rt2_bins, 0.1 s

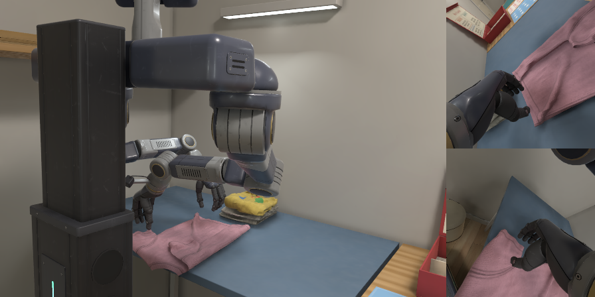R 277 299 55, 4 0 -100, 22 98 1, 48, tips 15 15 125, 21 78 125, 4 78 125, -13 78 122, -28 81 109. L 530 247 65, 5 0 -100, -11 99 0, 40, tips 15 -20 125, 21 -74 125, 4 -75 125, -12 -75 122, -28 -76 110. Base. Camera -482 -603 484, 78 61 -16, 62 -78 4

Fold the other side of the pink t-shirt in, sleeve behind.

0 128 133 125 126 128 124 129 128 128 128 128 128 128 128 128 128 128 128 128 128 128 128 128 133 126 125 128 127 149 128 128 128 128 128 128 128 128 128 128 128 128 128 128 128 128 128 128
